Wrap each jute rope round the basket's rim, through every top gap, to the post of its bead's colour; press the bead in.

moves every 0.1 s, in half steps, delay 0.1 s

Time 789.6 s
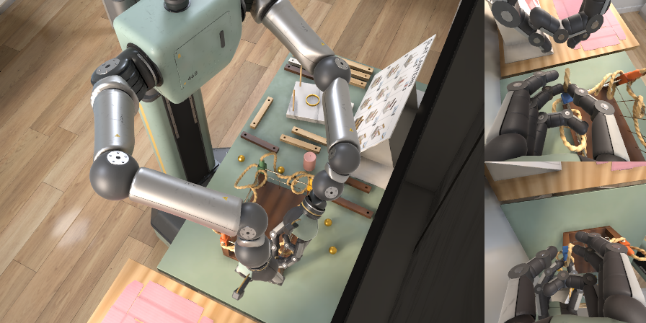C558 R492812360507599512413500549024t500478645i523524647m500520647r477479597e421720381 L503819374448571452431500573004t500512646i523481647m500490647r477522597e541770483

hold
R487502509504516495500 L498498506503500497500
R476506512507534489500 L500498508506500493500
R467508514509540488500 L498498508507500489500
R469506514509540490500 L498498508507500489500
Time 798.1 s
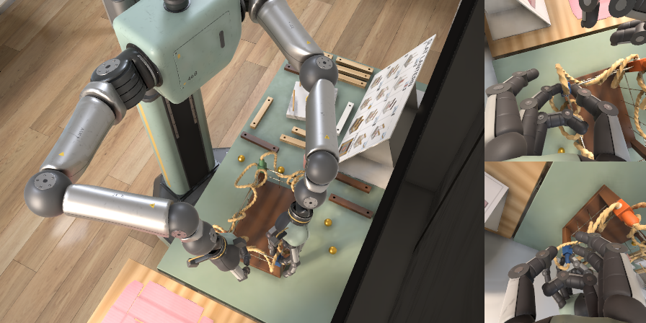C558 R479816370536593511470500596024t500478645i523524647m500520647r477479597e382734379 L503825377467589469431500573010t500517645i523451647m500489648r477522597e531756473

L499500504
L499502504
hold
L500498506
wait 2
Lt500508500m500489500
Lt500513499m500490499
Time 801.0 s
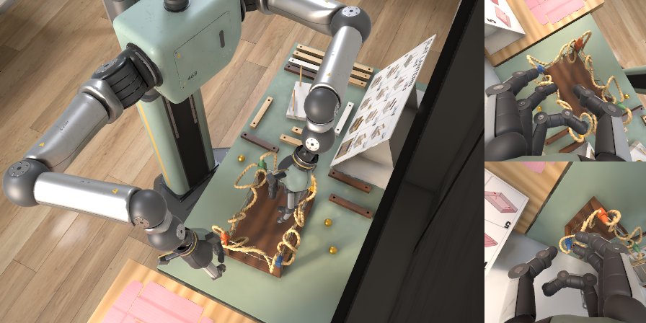C558 R465794363536593511471500596024t500478645i523524647m500520647r477479597e370731384 L502793404460589479456501590024t500521645i523451647m500480647r477522597e551731491

R477468494e492488506 L491458547499518502500e504460522
R491488502500500500500 L497486520500508500500
R501498502 L499498504
hold
hold
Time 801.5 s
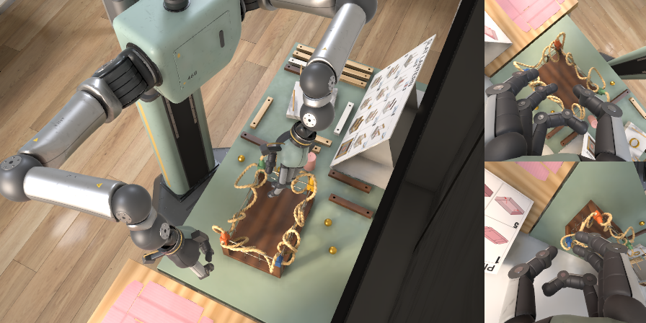C558 R460788361536593511470500596024t500478645i523524647m500520647r477479597e368729385 L500785414457589485468501595024t500521645i523451647m500480647r477522597e553722496

hold
hold
L498498506
L499498504
hold
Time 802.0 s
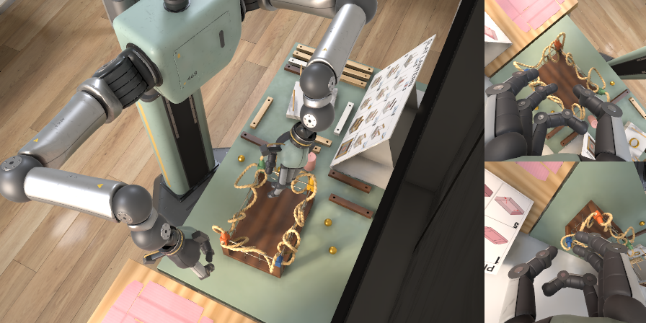C558 R460788361536593511470500596024t500478645i523524647m500520647r477479597e368729385 L500785414457589485468500595024t500521645i523451647m500480647r477522597e553722496

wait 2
Lt500508500i500518500m500492500r500466544
Lt500512500m500488500r500453548
Lt500514500i500511500m500487500r500453539
Lt500514500i500499500m500487500r500462514
Lt500513500i500492500m500487500
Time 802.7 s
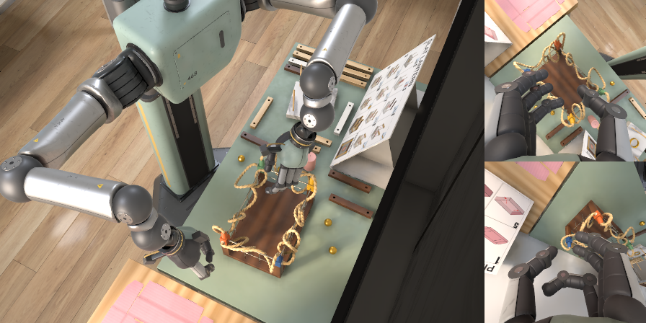C558 R460788361536593511470500596024t500478645i523524647m500520647r477479597e368729385 L500785414457589486469500595046t500532645i523466647m500469647r477480644e553722496

Lt500513500i500490500m500487500r500481502
Lt500513500i500489500m500487500r500482501
Lt500513500i500488500m500488500r500483500
Lt500513500i500488500m500488500r500485500
Lt500513500i500488500m500488500r500487500
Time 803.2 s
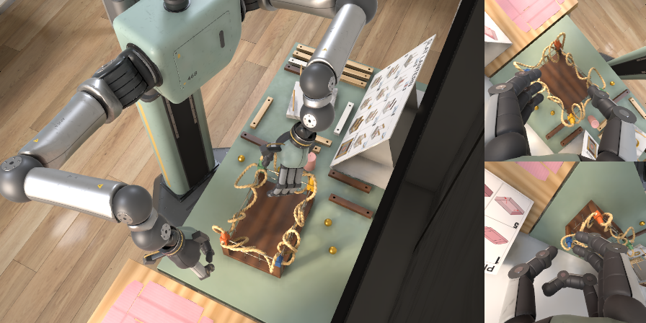C558 R460788361536593511470500596024t500478645i523524647m500520647r477479597e368729385 L500785414457589486468500595078t500548645i523453647m500452647r477454647e553722496

Lt500512500i500488500m500488500r500488500
Lt500513500i500489500m500490500r500490500
Lt500511500i500491500m500492500r500492500
Lt500511500i500492500m500492500r500488499
Lt500510499i500491499m500490499
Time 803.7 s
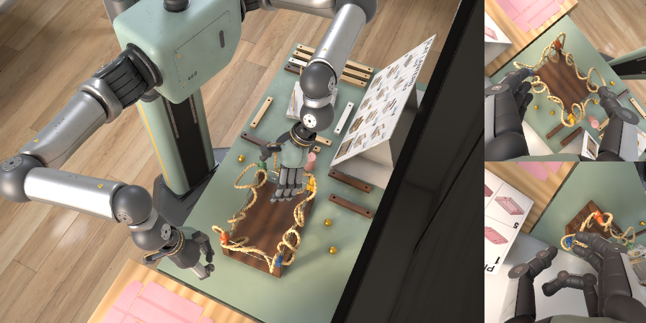C558 R460788361536593511470500596024t500478645i523524647m500520647r477479597e368729385 L500785414457589486468500595112t500566646i523435647m500436647r477436647e553722496

hold
Lt500503500r500498500
Lt500502500m500499500
hold
hold
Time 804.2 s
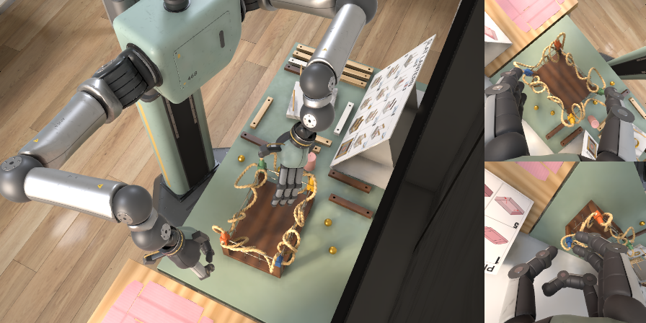C558 R460788361536593511470500596024t500478645i523524647m500520647r477479597e368729385 L500785414457589486468500595126t500575645i523426646m500426646r477426646e553722496

hold
hold
hold
hold
hold
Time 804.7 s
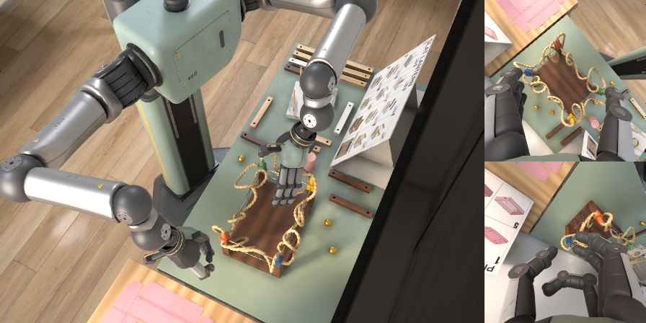C558 R460788361536593511470500596024t500478645i523524647m500520647r477479597e368729385 L500785414457589486468500595126t500576645i523426646m500426646r477426646e553722496

done
